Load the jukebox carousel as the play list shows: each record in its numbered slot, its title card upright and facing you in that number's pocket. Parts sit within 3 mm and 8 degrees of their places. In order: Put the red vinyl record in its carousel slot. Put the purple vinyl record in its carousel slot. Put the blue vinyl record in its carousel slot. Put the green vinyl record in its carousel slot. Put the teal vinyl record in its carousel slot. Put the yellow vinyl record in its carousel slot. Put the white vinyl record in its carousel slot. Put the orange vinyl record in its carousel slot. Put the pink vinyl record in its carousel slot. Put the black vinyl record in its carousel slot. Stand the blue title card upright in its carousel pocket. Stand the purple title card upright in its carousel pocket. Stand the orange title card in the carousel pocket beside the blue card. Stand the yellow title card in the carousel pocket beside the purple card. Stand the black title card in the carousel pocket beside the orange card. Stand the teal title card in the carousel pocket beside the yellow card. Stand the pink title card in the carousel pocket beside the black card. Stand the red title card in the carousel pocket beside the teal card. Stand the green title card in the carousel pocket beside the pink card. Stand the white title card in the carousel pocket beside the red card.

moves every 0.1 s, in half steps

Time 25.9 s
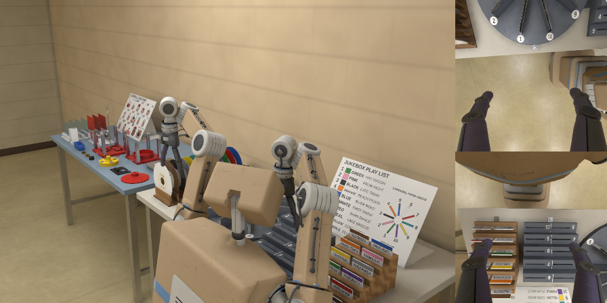C518 R543662578500600500444500583126t500426646i500574647e557622523 L448647656500600500556500417126t500575646i500426647e484611614

R499498496 L499496497t500499500i500501500
Lt500488500i500512500
L499494496i500512500
Lt500489500i500511500
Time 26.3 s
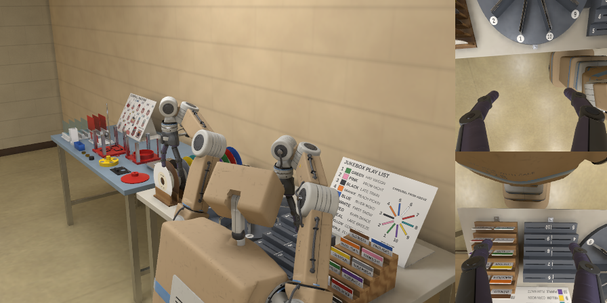C518 R543662578500600500443500583126t500426646i500574647e558622523 L448647656500600500556500417109t500563646i500437647e484611614

Lt500493500i500511500
L501496498t500494500i500511500
Lt500495500i500511500
Lt500494500i500511500
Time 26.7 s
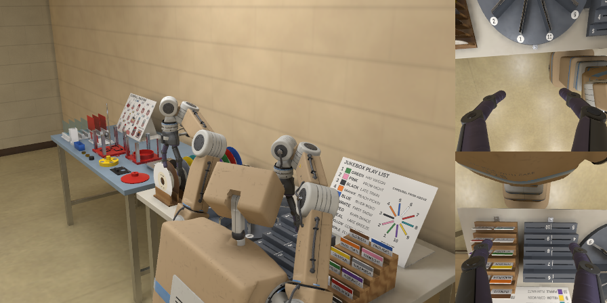C518 R543662578500600500443500583126t500426646i500574647e558622523 L448646656500600500556500417089t500556646i500450647e485611614

Lt500493500i500511500
Lt500492500i500511500
L497494495t500492500i500512500
L498494493t500492500i500512500
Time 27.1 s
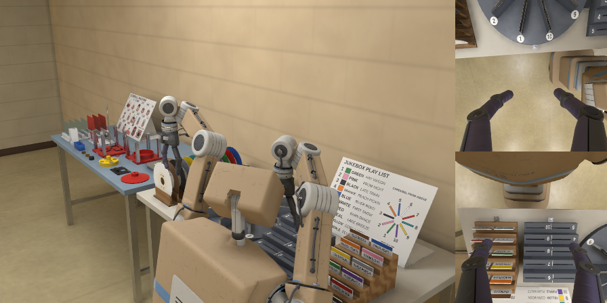C518 R543662578500600500443500583126t500426646i500574647e558622523 L448646656500600500556500417066t500546646i500463647e485611614

Lt500492500i500512500
Lt500493500i500512500
Lt500489500i500513500
Lt500488500i500511500
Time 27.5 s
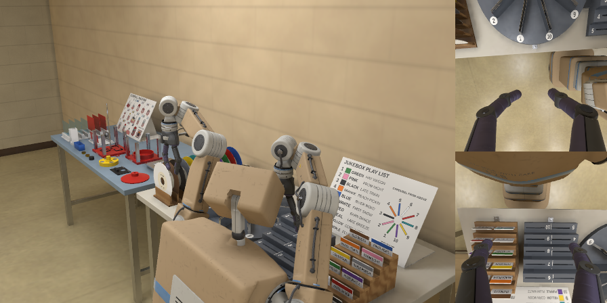C518 R543662578500600500443500583126t500426646i500574647e558622523 L448646656500600500556500417040t500535647i500478647e485611614

R499496497 L499496497t500487500i500506500
R499492497 L499490497t500487499i500504499e496492499
R499486496e499490502 L499484497t500497499i500506498e495486496
R499478496e497482501 L497476495t500491497i500517494e495478496
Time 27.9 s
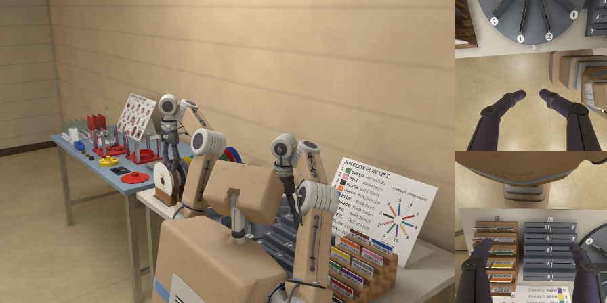C518 R542660578500600500443500582126t500426646i500574647e557621522 L447644656500600500556500417021t500523646i500485646e484610613

R499472496e496476501 L499470496t500498499i500503499e496474499
R499464497e494466498 L499464496t500490497i500509496e496466501
R499458497e492458498 L499458497t500499502i500491503e496460501
R497450495503500499500e490454497 L499452497t500500501i500499501e496456501
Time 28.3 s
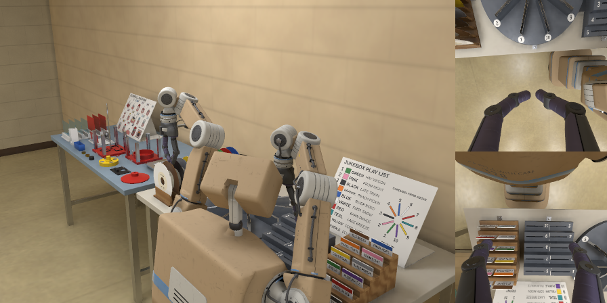C518 R542652578500600500444500583126t500426646i500574647e556614521 L447637655500600500556500417010t500516645i500490644e483603612

R494440492503500497500e489452494 L499444497t500502502i500491503e496456501
R490434491503500497500e487454494 L499442496501500498500e494458498
R490440491503500497500e489456496 L499446496e496458499
R492446491503500497500e489456496 L499452497e496458499
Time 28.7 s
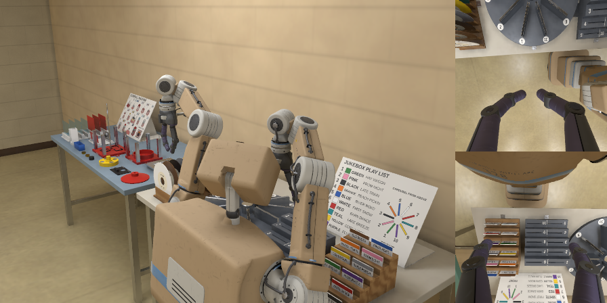C518 R541640577503600503443499582126t500426646i500574647e553604520 L447626655500600500556500417017t500517646i500484646e482593612

R492448491501500496500e489456496 L501454498e496458499
R492446491501500496500e489456496 L501454498e496458499
R492450491503500497500e490456497 L499456496e498458499
R492450491e492456498 L499456496e497458501
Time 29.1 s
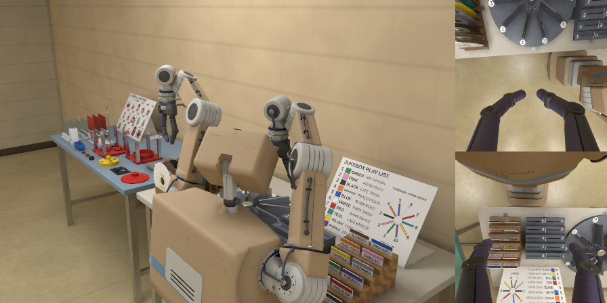C518 R539629576505600504443500582126t500426646i500574647e551594518 L447617655501600500556500417017t500517646i500483646e481585611

R494450492503500499500e492456498 L499454496e498458499
R494450494501500498500e492456499 L501454498e497458501
R494448492501500496500e490456499 L499454497e497458501
R492450491e490456497 L499454497e497458501
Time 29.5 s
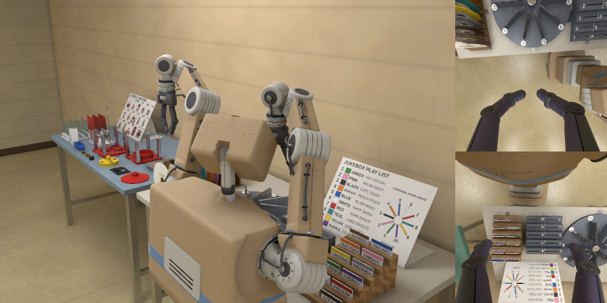C518 R538619575507600505443500583126t500426646i500574647e549584517 L447608655500600500556500417017t500517646i500483646e480575610

R494452492503500499500e492456498 L499454496e497458501
R494448494503500499500e494456498 L501452496e498456499
R494448494e494456500 L501454496e497458501
R494450494501500496500e492456499 L499454497e499458502
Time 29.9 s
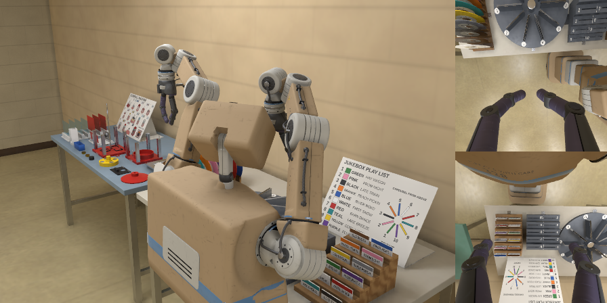C518 R537609575508600506443500582126t500426646i500574647e548574516 L447599655500600500556500417017t500517646i500483646e480566610

R494450492e492456499 L499452497e497458501
R494450492503500499500e494456498 L499452497e497458501
R496450492503500499500e496456499 L499452496e499458502
R498454493e496458501 L499456496e499460502
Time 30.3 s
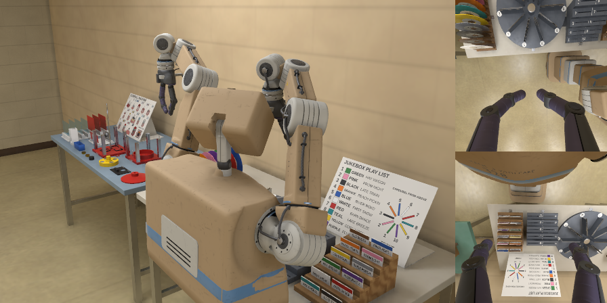C518 R536599574510599507443500582126t500426646i500574647e546565515 L447590655500600500556500417017t500517646i500483646e479557609

R496450494501500498500e494458500 L501452496e499458502
R496450494e494458500 L501454498e499458502
R496454494e496458501 L499456497e501460504
R496452492503500499500e496458501 L499454496e499458504
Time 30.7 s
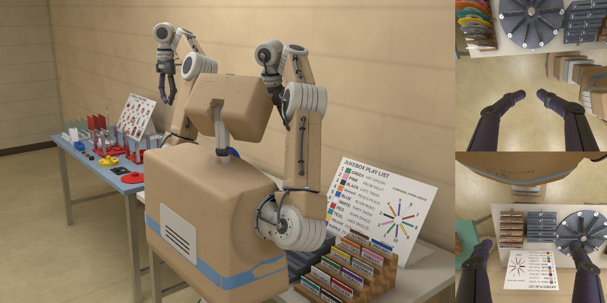C518 R535589574510599507443500582126t500426646i500574647e545555514 L447581656500600500556500417017t500517646i500483646e479548609

R496450492e496458501 L499452496e499458502
R496452492e496456501 L499454496e501458503
R496454494501500498500e496456501 L499456496e501458504
R497452495e495458503 L499452497e499458502
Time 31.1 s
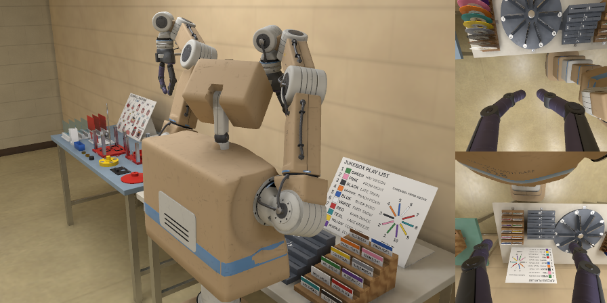C518 R535580573511599508443500582126t500426646i500574647e544546513 L448572655500600500556500417017t500517646i500483646e478539609

R497450495e497458501 L499452497e499458502
R497452495e497456501 L501454496e501458503
R497454495e497458501 L501456496e501458503
R498454493e497458501 L499454496e501460504
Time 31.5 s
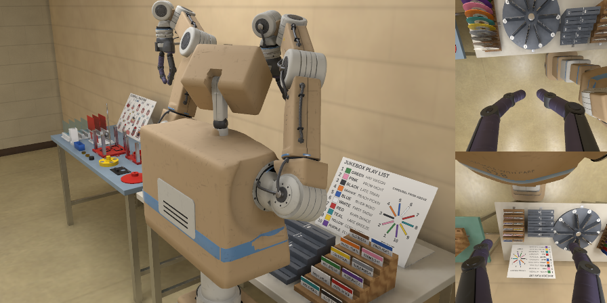C518 R534570573512599508443500582126t500426646i500574647e543536513 L448563656500600500556500417017t500517646i500483646e478530609

R498454493503500499500e497458501 L499452496e501458504
R497452495e497458501 L499450496e501456503
R497452495e497458503 L499452496e501458504
R497454495e499458504 L499456497e503460505
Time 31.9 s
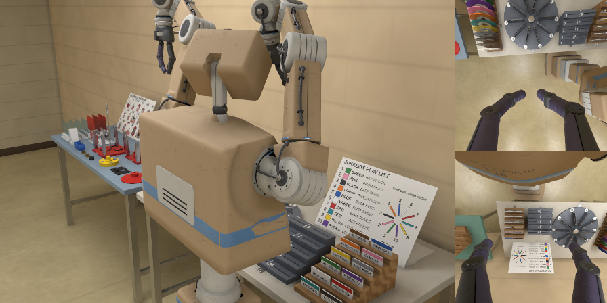C518 R534560573512599509443500582126t500426646i500574647e543527513 L448553656500600500556500417017t500517646i500483646e478521608

R497458495e497456501 L499458497e503458505
R499466496e497458501 L499464496500500500500e501458503
R499472496e497466501 L499470496e499466502
R500478494e499480502 L499478496e499478502
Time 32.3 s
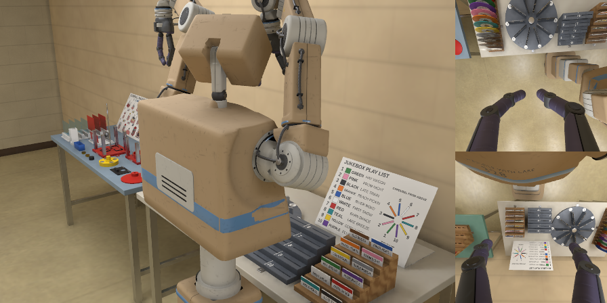C518 R534554573512599509443500582126t500426646i500574647e542518512 L448547656500600500556500417017t500517646i500483646e478512609

R498486493e499490504 L499486496e501490503
R499492496 Le501496503
L499494496
R499496496
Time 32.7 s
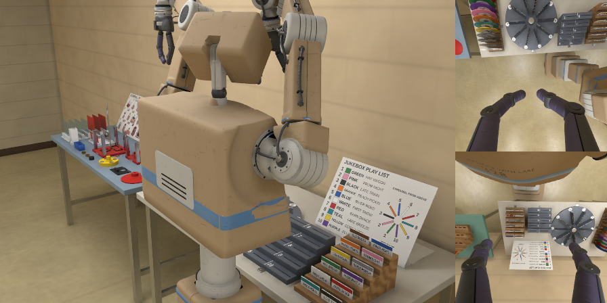C518 R534553573512599509443500582126t500426646i500574647e543517512 L448546656500600500556500417017t500517646i500483646e478511609

hold
L499496496
hold
R499490496e499494504 L499488496e501494503
R499478496e499482504 L499476496e499480502
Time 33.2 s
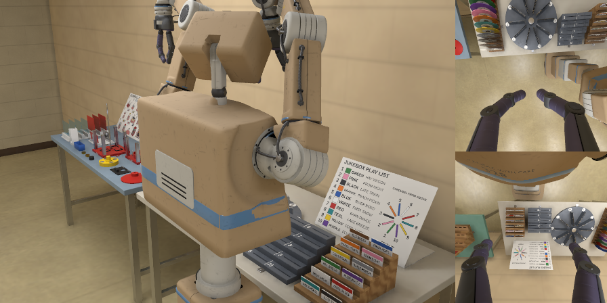C518 R534552573512599509443500582126t500426646i500574647e542516512 L448545656500600500556500417017t500517646i500483646e478510609

R499462496e499468504 L499462496e499466502
R499450496e500462506 L499450496e501460504
R499444496e502462507 L499442496e501458504
R499448496e502460507 L499446497e499458504
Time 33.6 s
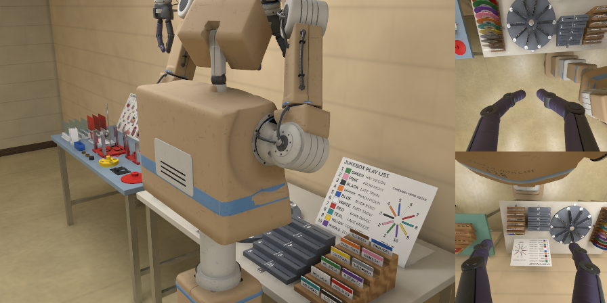C518 R534542573512599509443500582126t500426646i500574647e543508512 L448535656500600500556500417017t500517646i500483646e478502609

R499454496e500460506 L499452496e499458502
R499456496e499460504 L499454496e501458504
R499456496e499460504 L499454496e501458504
R500454494e499458504 L499452496e501458504
